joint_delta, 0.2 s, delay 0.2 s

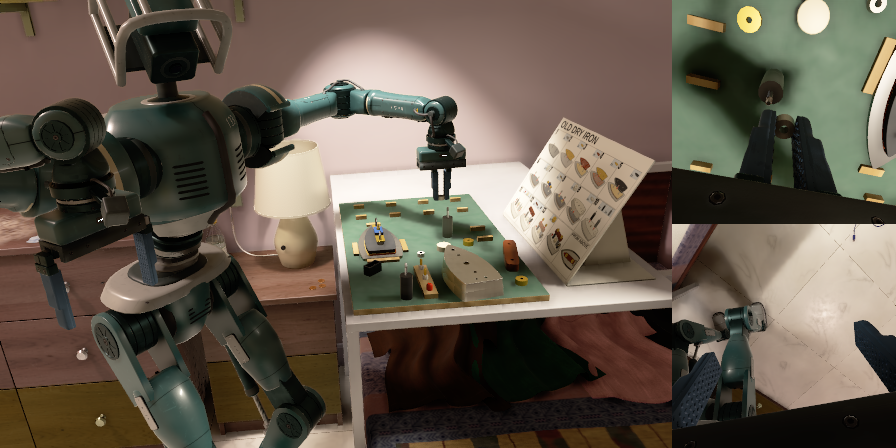R joints 10 107 10 123 -65 97 -145, 307 -370 275, 0 0 -100, 0 -100 0, 110. L joints 90 93 -92 101 -91 88 -45, 356 515 127, 1 1 -100, -80 -60 -1, 15. Torso joints 387. Base. Camera 901 -714 603, -53 76 -38, 83 56 -6

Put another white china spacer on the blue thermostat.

R501499499500500500500500 L527645473721492510577497
